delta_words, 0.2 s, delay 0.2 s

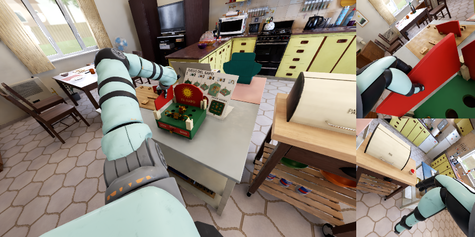R 398 40 -28, 0 100 0, 90 0 44, 81, tips 13 -10 103, 18 89 104, 3 90 105. L -137 372 692, 5 98 18, 82 6 -57, 3, tips 11 -31 105, 17 -47 105, 3 -46 105. Base. Head 64 36. Camera 574, -8 63 77, 99 12 0

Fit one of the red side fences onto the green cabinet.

R right 0 tipaway 0t500500500 L right 1 down 4 away 3 tipnear 1 tipright 2 close 3t503484494i500512495m501505498 B500500500 E499500
